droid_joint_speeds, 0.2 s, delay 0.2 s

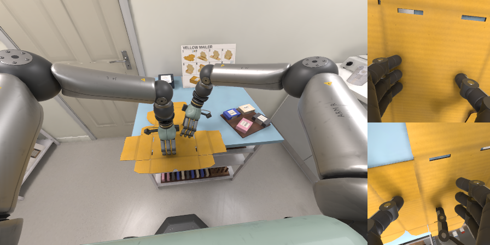R joints 102 24 -114 81 -59 35 -24, 561 -60 38, -21 38 -90, -97 1 23, 77, tips 0 -47 144, 23 47 147, 0 48 147, -23 48 147. L joints 107 13 -113 101 -68 13 -2, 485 29 20, -1 0 -100, 100 1 -1, 79, tips 0 49 145, 23 -48 147, 0 -48 146, -23 -48 146. Torso joints 684. Base. Head -6 47. Camera 131 -9 551, 68 -7 -73, -10 -99 0

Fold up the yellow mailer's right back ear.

[0.15, 0.12, 0.10, 0.19, -0.07, -0.04, 0.08, 0.37, 0.000, -0.005, 0.003, 0.000, 0.000, 0.000, 0.000, 0.000, 0.000, 0.000, 0.000, 0.000, 0.00, 0.00, 0.00, 0.01, 0.00, 0.00, 0.01, 0.35, 0.000, 0.000, 0.000, 0.000, 0.000, 0.000, 0.000, 0.000, 0.000, 0.000, 0.000, 0.000, 0.000, 0.000, 0.000, 0.00, 0.00, 0.00]
